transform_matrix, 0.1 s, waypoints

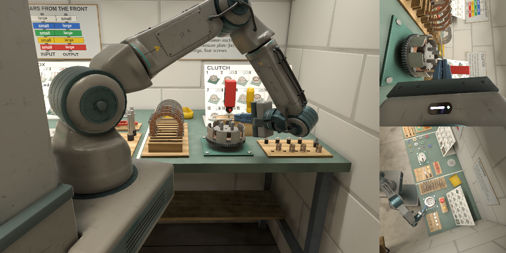R 529 -230 906, 55 82 -18, 10 15 98, 1. Base. Camera -351 -319 1155, 91 27 -31, 29 -96 1
matrix: -0.829 0.100 0.550 0.529 0.559 0.148 0.816 -0.230 0.000 0.984 -0.178 0.906; gripper: 0.001
base: 0.000 0.000 0.000

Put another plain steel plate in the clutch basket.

matrix: -0.827 0.107 0.551 0.527 0.562 0.148 0.814 -0.234 0.006 0.983 -0.183 0.888; gripper: 0.000
